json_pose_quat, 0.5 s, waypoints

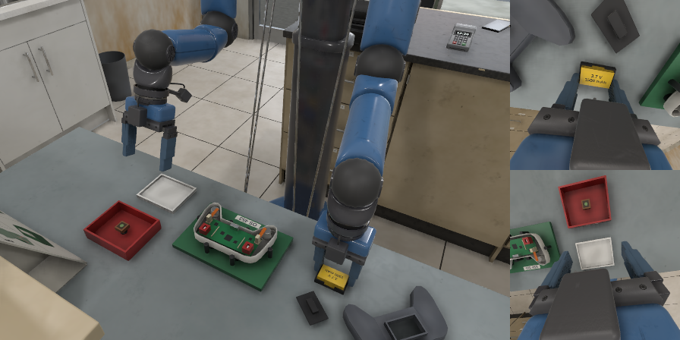R 506 -144 987, 35 0 -94, 0 -100 0, 94. L 495 296 876, 0 0 -100, 0 -100 0, 57. Base. Camera 934 371 1472, -67 -38 -64, -50 87 0
{"right": {"position": [0.506, -0.144, 0.987], "rotation": [0.001, 0.984, 0.002, 0.177], "gripper": 0.094}, "left": {"position": [0.495, 0.296, 0.876], "rotation": [0.001, -1.000, -0.002, 0.002], "gripper": 0.057}, "base": [0.000, 0.000, 0.000]}

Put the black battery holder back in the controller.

{"right": {"position": [0.506, -0.145, 0.987]}, "left": {"position": [0.496, 0.292, 0.927], "rotation": [0.001, -1.000, -0.002, 0.001], "gripper": 0.047}}
